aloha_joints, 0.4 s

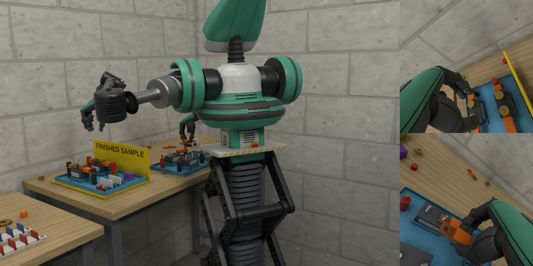R joints 75 22 -91 123 -145 82 -104, 355 85 121, 2 1 -100, 90 44 2, 18, tips 15 30 125, 23 63 126, 7 62 126, -11 42 56, -22 42 51. L joints 108 120 -96 134 58 -81 59, 312 499 223, 0 0 -100, -71 -71 0, 36, tips 15 -21 125, 23 -72 126, 7 -72 126, -10 -40 66, -22 -39 59. Torso joints 325. Base. Camera -1257 651 502, 91 -36 -20, -37 -93 -3
[1.886, 2.098, -1.683, 2.344, 1.009, -1.411, 1.031, 0.37, 0.015, -0.021, 0.125, 0.023, -0.072, 0.126, 0.007, -0.072, 0.126, -0.010, -0.040, 0.066, -0.022, -0.039, 0.059, 1.313, 0.392, -1.592, 2.138, -2.531, 1.424, -1.812, 0.18, 0.015, 0.030, 0.125, 0.023, 0.063, 0.126, 0.007, 0.062, 0.126, -0.011, 0.042, 0.056, -0.022, 0.042, 0.051, 0.325, 0.000, 0.000, 0.000]

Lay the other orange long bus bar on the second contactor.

[1.886, 2.098, -1.683, 2.344, 1.008, -1.411, 1.031, 0.37, 0.015, -0.021, 0.125, 0.023, -0.072, 0.126, 0.007, -0.073, 0.126, -0.010, -0.040, 0.065, -0.022, -0.039, 0.060, 1.282, 0.502, -1.664, 2.294, -2.597, 1.394, -1.809, 0.03, 0.017, 0.052, 0.118, 0.022, 0.053, 0.123, 0.006, 0.051, 0.121, -0.010, 0.042, 0.056, -0.022, 0.042, 0.051, 0.324, 0.000, 0.000, 0.000]
